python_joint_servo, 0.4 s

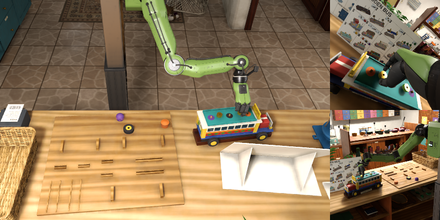R joints 17 39 84 -96 79, 472 -526 170, 0 -1 -100, 2 -100 1, 15, tips 15 27 125, 17 69 125, 6 44 70, -10 42 62. Torso joints 880. Base. Camera 1 -1477 1172, 9 69 -72, 100 -8 4
arm.servo_j([0.291, 0.676, 1.465, -1.681, 1.374])
arm.gripper.move(0.015)
arm.move_thumb(0.015, 0.027, 0.125)
arm.move_index(0.017, 0.069, 0.125)
arm.move_middle(0.006, 0.044, 0.070)
arm.move_ring(-0.010, 0.042, 0.062)
torso.move(0.880)
base.move(0.000, 0.000, 0.000)

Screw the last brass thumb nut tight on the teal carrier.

arm.gripper.move(0.002)
arm.move_thumb(0.002, 0.037, 0.124)
arm.move_index(0.029, 0.059, 0.124)
